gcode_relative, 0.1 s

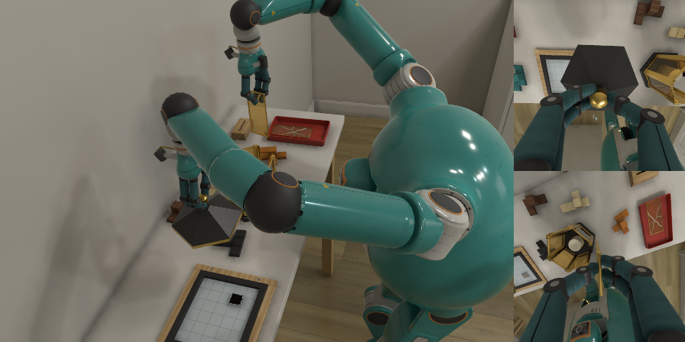R 425 -211 308, -1 -3 -100, -44 -90 3, 0, tips 0 -8 145, 12 7 146, -12 7 146. L 501 131 263, 1 -1 -100, -19 -98 1, 14, tips 0 18 145, 12 -12 146, -12 -15 146. Base. Camera 191 852 984, 18 -74 -65, -98 -15 -10

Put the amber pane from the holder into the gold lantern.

T1 G91 G1 X-4.6 Y11.4 Z-1.4 A-0.1 B0.0 C-3.6 S0.0
T2 G91 G1 X0.0 Y0.0 Z0.0 A0.0 B0.0 C0.0 S0.0
